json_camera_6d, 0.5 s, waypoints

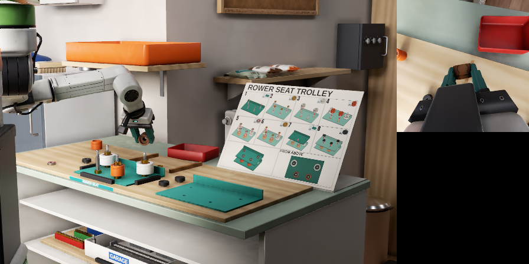R -179 20 2008, 16 68 72, 96 4 -26, 38. Base. Camera 449, 0 -98 -17
{"arm": {"position": [-0.179, 0.020, 2.008], "rotation": [0.204, -0.734, 0.647, 0.965, 0.039, -0.259], "gripper": 0.038}, "base": [0.000, 0.000, 0.000]}

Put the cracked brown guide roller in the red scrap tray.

{"arm": {"position": [-0.046, 0.025, 2.035], "rotation": [0.118, -0.743, 0.659, 0.988, 0.024, -0.150], "gripper": 0.027}, "base": [0.000, 0.000, 0.000]}
